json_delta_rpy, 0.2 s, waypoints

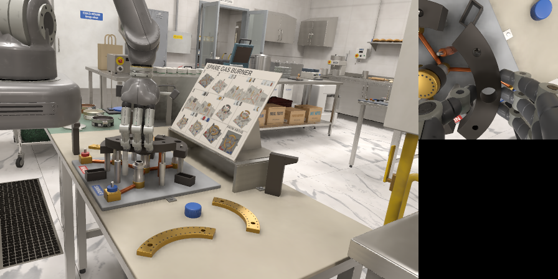R 338 99 146, -2 -4 -100, -44 -89 5, 32, tips 0 -28 175, 30 24 178, 0 27 178, -30 24 177. Base. Camera 66 -740 405, 49 83 -27, 87 -49 8

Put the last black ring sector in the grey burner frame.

{"arm": {"position": {"x": 0.5, "y": 0.4, "z": 2.2}, "rotation": {"roll": 0.4, "pitch": 0.0, "yaw": 0.0}, "grip": 0.11, "thumb": {"thumb_x": 0.0, "thumb_y": 29.7, "thumb_z": -12.3}, "index": {"index_x": 0.0, "index_y": -14.7, "index_z": -4.5}, "middle": {"middle_x": 0.0, "middle_y": -17.9, "middle_z": -5.4}, "ring": {"ring_x": 0.0, "ring_y": -13.9, "ring_z": -4.4}}, "base": {"forward": 0.0, "left": 0.1, "turn_left": 0.0}}
